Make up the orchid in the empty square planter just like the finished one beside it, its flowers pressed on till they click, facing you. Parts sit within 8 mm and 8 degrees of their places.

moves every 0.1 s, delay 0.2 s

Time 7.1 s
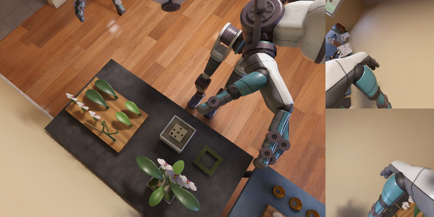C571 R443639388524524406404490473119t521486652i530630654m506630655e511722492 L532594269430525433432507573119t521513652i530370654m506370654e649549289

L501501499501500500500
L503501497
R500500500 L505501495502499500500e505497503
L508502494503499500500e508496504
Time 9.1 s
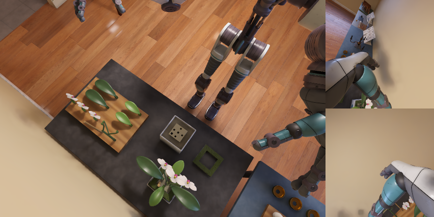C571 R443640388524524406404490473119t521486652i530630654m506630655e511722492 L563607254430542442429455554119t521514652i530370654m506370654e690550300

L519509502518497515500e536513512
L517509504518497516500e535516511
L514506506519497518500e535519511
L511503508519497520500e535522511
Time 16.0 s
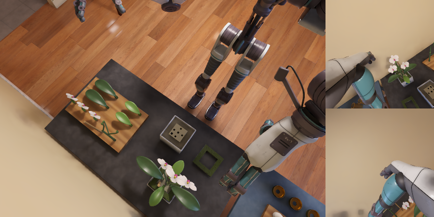C571 R443639388524524406404490473119t521486652i530630654m506630655e511722492 L554635263500600500565500576119t521544630i530341631m506341633e675628268

L501525501t500493508i500508508m500510509
L501537501t500490509i500510509m500511509
L502544501t500489508i500511508m500511508
L502550501t500489507i500506505m500505504
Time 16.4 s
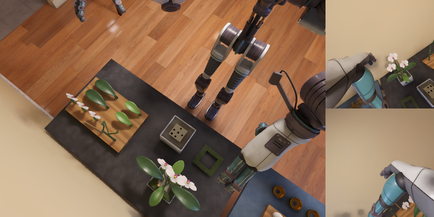C571 R443639388524524406404490473119t521486652i530630654m506630655e511722492 L554644264500600500565500576119t521536638i530349639m506351642e678632269

L502552502500501500500i500506504m500504503e515518507
L502553502t500500502i500502501m500501500e515517507
L502553502t500498500i500508503m500506501e513519507
L501555502t500507495i500501501m500500501e511520508
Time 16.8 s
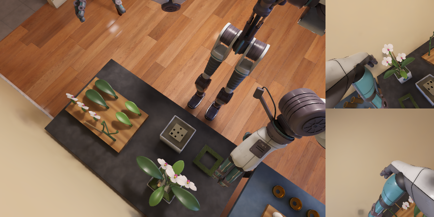C571 R443639388524524406404490473119t521486652i530630654m506630655e511722492 L555666265500600500565500576119t522526645i530357645m506358647e684640272

L502554501t500503497e510519508
L502553501t500499501m500498500e509519508
L502555502t500490504i500505501m500503500e507521507
L501552501t500499500i500501500m500500499e506519507
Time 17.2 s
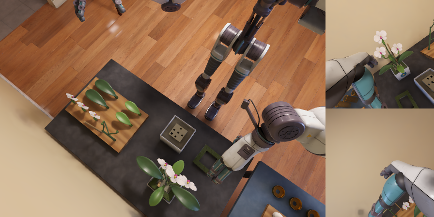C571 R443639388524524406404490473119t521486652i530630654m506630655e511722492 L556690265501600500565499576119t522528643i530358646m506358648e688649275

L502554502t500499501m500499500e505519508
L502553502t500493503i500503502m500502501e504519508
L502554502t500484506i500510504m500507502e503520508
L502555502500501500500t500503499i500498500m500499500e501521508
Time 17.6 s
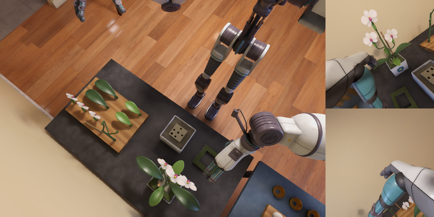C571 R443639388524524406404490473119t521486652i530630654m506630655e511722492 L557713266500600500565500576119t522523646i530361647m506359648e690657278

L501553502i500494498e500520508
L501553501e499520508
L502554502e498521508
L502554502e498522508
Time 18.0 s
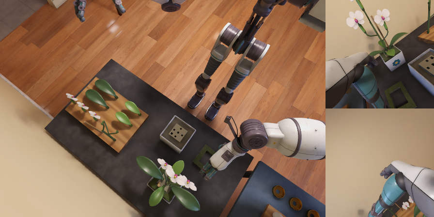C571 R443639388524524406404490473119t521486652i530630654m506630655e511722492 L557737267501600500566499575119t522524646i530359647m506358648e690666281

L502551502e497521509
L501545501e496518508
L501538501
L502532501
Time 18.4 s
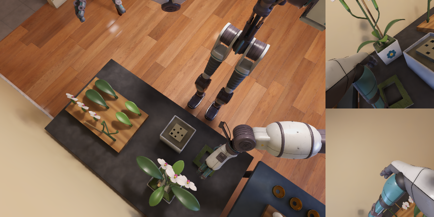C571 R443639388524524406404490473119t521486652i530630654m506630655e511722492 L558758267500600500566500575119t522525645i530359647m506358648e688675285

L500522500
L500511500
hold
hold
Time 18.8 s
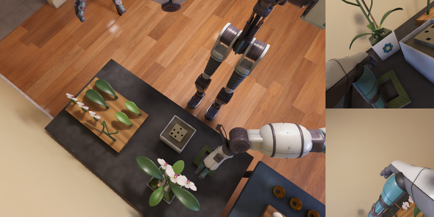C571 R443639388524524406404490473119t521486652i530630654m506630655e511722492 L558769268500600500566500575119t522525645i530359647m506358648e687680287

hold
L503504503
L506508506
L508511508500499500500
L507513508
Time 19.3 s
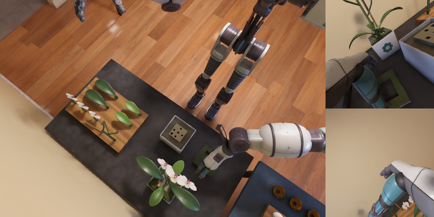C571 R443639388524524406404490473119t521486652i530630654m506630655e511722492 L559770269500600500566500575119t522525645i530359647m506358648e688680288

L505514507
L503513504
L502511502
L501509502e499502500
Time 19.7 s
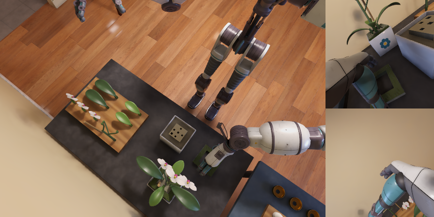C571 R443639388524524406404490473119t521486652i530630654m506630655e511722492 L562775272500600500565500576119t522525645i530359647m506358648e689683290

L501505501e499500499
Le500499500
hold
hold
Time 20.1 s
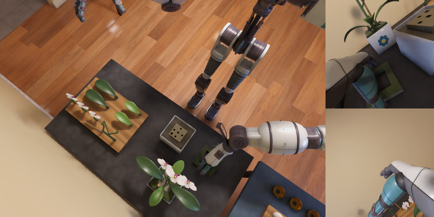C571 R443639388524524406404490473119t521486652i530630654m506630655e511722492 L562778272500600500565500576119t522525645i530359647m506358648e688683290

L500501501
hold
L499499500
hold
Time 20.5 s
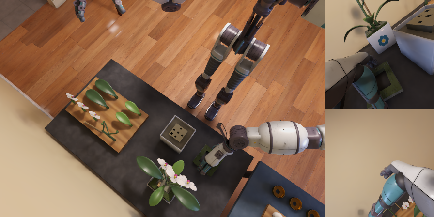C571 R443639388524524406404490473119t521486652i530630654m506630655e511722492 L562778272500600500565500576119t522525645i530359647m506358648e688683290

L499500500
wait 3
Lt500495503i500504503m500504503
Lt500492505i500508505m500508505
Lt500489506i500510506m500510506
Lt500489505i500511505m500511504
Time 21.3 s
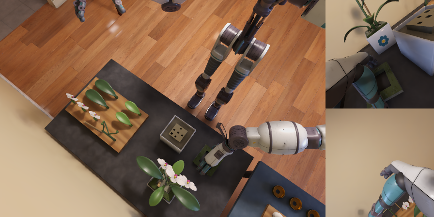C571 R443639388524524406404490473119t521486652i530630654m506630655e511722492 L562778272500600500565500576119t522523647i530361649m506360650e688684290

Lt500489503i500511503m500505501
Lt500489502i500501500m500499499
Li500497499
Lt500503500i500505502m500503501
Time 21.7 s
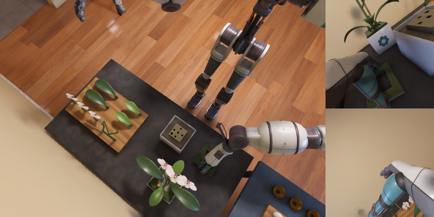C571 R443639388524524406404490473119t521486652i530630654m506630655e511722492 L562778272500600500565500576117t522510653i530373654m506371654e688684290

Lt500503500i500510503m500506502
Lt500501500i500508502
Lt500495502i500508501m500506501
Lm500504500
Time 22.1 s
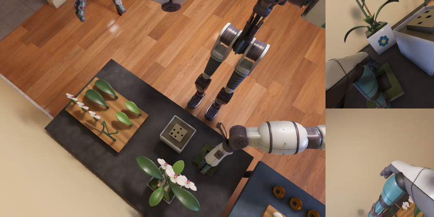C571 R443639388524524406404490473119t521486652i530630654m506630655e511722492 L562778272500600500565500576116t521511653i530375655m506373655e688683290

hold
Lt500494502
hold
Lt500497501i500502500m500501500
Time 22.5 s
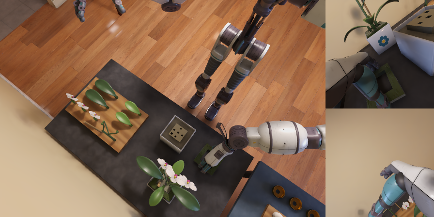C571 R443639388524524406404490473119t521486652i530630654m506630655e511722492 L562778272500600500565500576115t521511653i530377655m506375655e688683290

Lt500501500i500499500m500499500
hold
Lm500499500
Lt500501500i500499500m500499500
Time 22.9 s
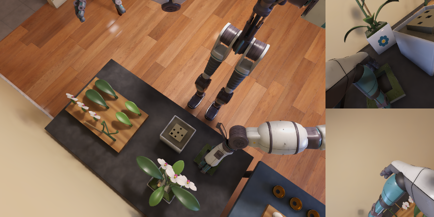C571 R443639388524524406404490473119t521486652i530630654m506630655e511722492 L562778272500600500565500576117t521512652i530375654m506374655e688683290

Lt500502499m500498500
Lt500505498i500495499m500495499
Lt500508497i500490496m500492497
Lt500508496i500490495m500489495
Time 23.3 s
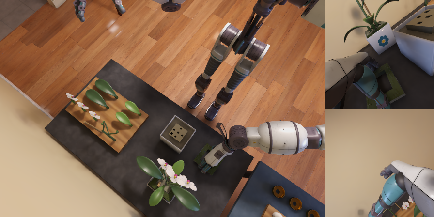C571 R443639388524524406404490473119t521486652i530630654m506630655e511722492 L562778272500600500565500576119t521515651i530372654m506372655e688684290

Lt500506497i500494496m500493497
Li500494496
Li500495496
hold
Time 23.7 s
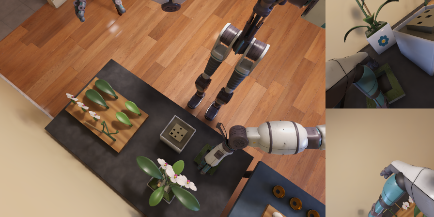C571 R443639388524524406404490473119t521486652i530630654m506630655e511722492 L562778272500600500565500576119t521523648i529367652m506362650e688684290

Lt500500499
Li500498499
hold
hold
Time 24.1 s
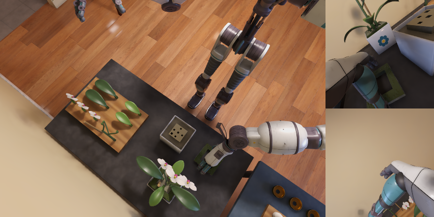C571 R443639388524524406404490473119t521486652i530630654m506630655e511722492 L562778272500600500565500576119t521522647i530362649m506362650e688684290

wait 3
L501501500
L503504499
L504506498500499500500
L503506498
L502504499
hold
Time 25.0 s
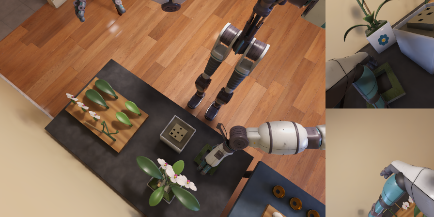C571 R443639388524524406404490473119t521486652i530630654m506630655e511722492 L563780272500600500565500576119t521522647i530362649m506362650e689684290

L500500500
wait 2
Lt500496502i500504502m500504502
Lt500493504i500507504m500508504
Lt500490505i500509505m500510504
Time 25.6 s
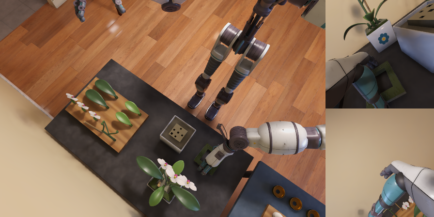C571 R443639388524524406404490473119t521486652i530630654m506630655e511722492 L563781271500600500564500576119t521522647i530362649m506362651e689684291

Lt500489504i500510504m500511502
Lt500489502i500511502m500511500
Lt500498501i501500500m500501500
Lt500491503i500501501m500500501
